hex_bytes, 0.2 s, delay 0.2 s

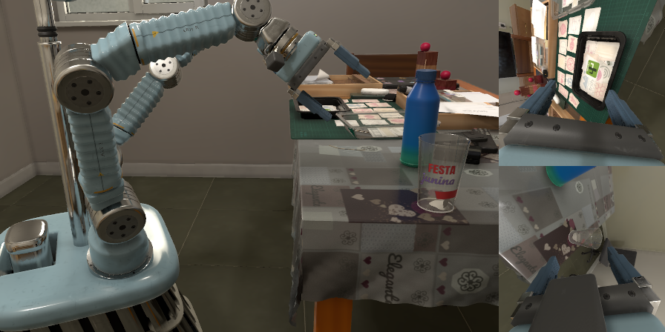R 172 147 798, 77 62 -18, 60 -79 -17, 94. L 143 173 1512, 72 70 -6, -69 72 6, 94. Camera 345, -1 34 94, 100 2 0

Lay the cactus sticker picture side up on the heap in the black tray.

done
